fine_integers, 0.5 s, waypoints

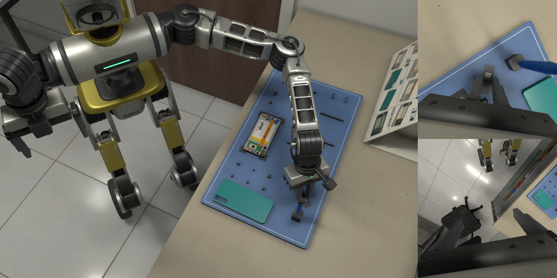R 359 -183 381, 0 0 -100, 0 100 0, 110. L 555 356 26, 21 -2 -98, -8 -100 0, 21. Base. Camera 910 -45 1059, -52 19 -83, 40 92 -4
35893,-18331,38132,0,31397,-35,11000,55532,35632,2570,31136,-1305,3259,2139,0,0,0

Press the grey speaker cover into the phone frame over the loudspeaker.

35892,-18332,38133,0,31395,-35,11000,55617,35658,2961,31140,-1273,3271,1544,-12,-5,0
